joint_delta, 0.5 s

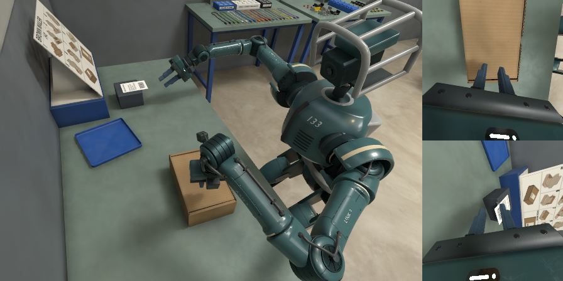R joints 122 83 -121 101 85 -33 -79, 565 -425 125, 81 18 -55, 54 10 83, 31. L joints 88 42 -66 97 101 -101 -35, 465 155 139, -2 -26 -97, -100 5 0, 24. Torso joints 247. Base. Camera 577 539 717, -19 -68 -71, -98 18 9

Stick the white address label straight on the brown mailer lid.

R403460556289843541100500 L500500500500500500500500 B500500500
